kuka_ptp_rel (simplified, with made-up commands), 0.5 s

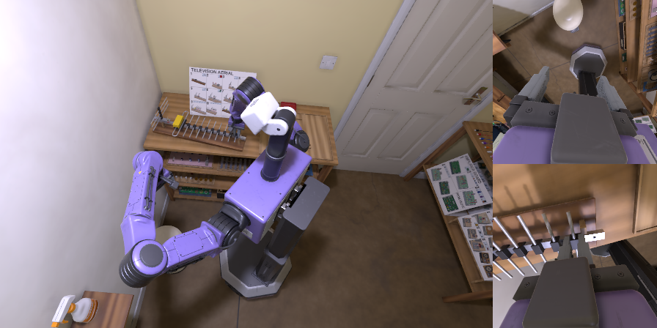R joints 131 -8 -21 110 52 -37 29, 453 -341 87, 0 0 -100, -91 -40 0, 15. L joints 170 53 27 126 -24 -94 73, 380 251 323, 0 0 -100, 0 -100 0, 94. Torso joints 785. Base. Camera -123 451 1233, 29 -47 -83, -80 -59 6

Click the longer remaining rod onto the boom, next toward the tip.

R: PTP_REL {A1 -1.48, A2 0.62, A3 0.25, A4 -0.96, A5 -0.01, A6 0.78, A7 -0.37}
R: GRIP(0.0)
L: PTP_REL {A1 -0.48, A2 -0.40, A3 0.30, A4 -0.35, A5 0.10, A6 0.16, A7 -0.12}
